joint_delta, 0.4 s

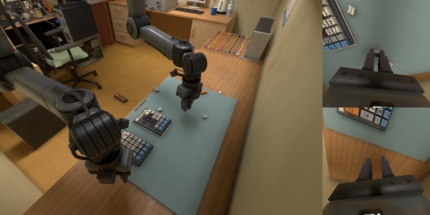R joints -14 2 -1 108 19 -95 43, 348 -270 100, 0 0 -100, 87 49 0, 28. L joints -4 1 -17 94 -18 -90 10, 383 118 69, 0 0 -100, 42 91 0, 16. Torso joints 626. Base. Camera 526 -348 537, -35 61 -71, 85 52 2

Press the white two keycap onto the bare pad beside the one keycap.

L463535348547762500868494 B500500500
